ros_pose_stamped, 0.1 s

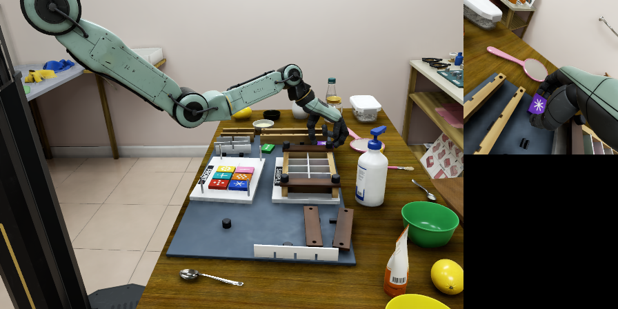R 806 148 45, 0 1 -100, 94 -33 0, 50, tips 20 21 148, 30 91 150, 8 90 150, -13 49 76. Base. Camera 306 -961 577, 14 89 -43, 98 -19 -7
pose: {position: {x: 0.8057, y: 0.1477, z: 0.0446}, orientation: {x: -0.816, y: -0.578, z: -0.003, w: 0.001}}
gripper: {position: 0.0500}
thumb: {thumb_x: 0.0197, thumb_y: 0.0212, thumb_z: 0.1483}
index: {index_x: 0.0305, index_y: 0.0905, index_z: 0.1497}
middle: {middle_x: 0.0077, middle_y: 0.0900, middle_z: 0.1498}
ring: {ring_x: -0.0132, ring_y: 0.0486, ring_z: 0.0764}
base: {forward: 0.0000, left: 0.0000, turn_left: 0.000}

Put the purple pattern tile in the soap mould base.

pose: {position: {x: 0.8057, y: 0.1477, z: 0.0674}, orientation: {x: -0.816, y: -0.578, z: -0.002, w: 0.002}}
gripper: {position: 0.0354}
thumb: {thumb_x: 0.0194, thumb_y: 0.0298, thumb_z: 0.1477}
index: {index_x: 0.0305, index_y: 0.0855, index_z: 0.1491}
middle: {middle_x: 0.0077, middle_y: 0.0850, middle_z: 0.1492}
ring: {ring_x: -0.0132, ring_y: 0.0486, ring_z: 0.0734}
base: {forward: 0.0001, left: 0.0000, turn_left: 0.000}
